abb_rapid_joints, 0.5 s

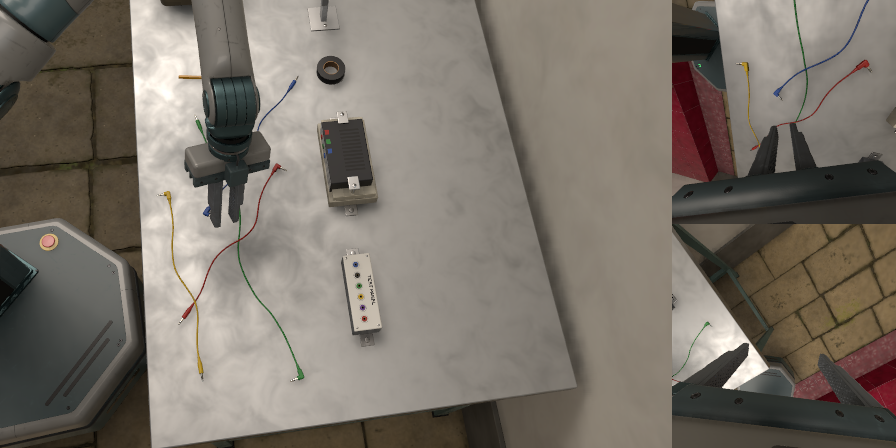R joints 105 17 -90 71 -78 99 -125, 695 -74 212, 0 0 -100, 0 -100 0, 128. L joints -24 112 13 132 108 -50 10, 432 343 78, 10 -32 -94, 54 81 -22, 22. Torso joints 591. Camera 748 31 1179, -12 35 -93, 85 53 8
T_ROB_R: MoveAbsJ [105.0,16.6,-90.0,70.9,-77.8,98.6,-124.8], vmax, fine, tool0;
T_ROB_R: g_MoveTo 128.0;
T_ROB_L: MoveAbsJ [-23.9,112.1,13.2,132.0,108.0,-50.0,10.3], vmax, fine, tool0;
T_ROB_L: g_MoveTo 22.2;
Set_torso [591.5];

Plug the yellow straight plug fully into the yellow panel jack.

T_ROB_R: MoveAbsJ [105.1,16.6,-90.0,71.0,-77.7,98.7,-124.7], vmax, fine, tool0;
T_ROB_L: MoveAbsJ [-45.2,138.2,30.9,131.3,95.4,-34.4,32.1], vmax, fine, tool0;
Set_torso [590.4];
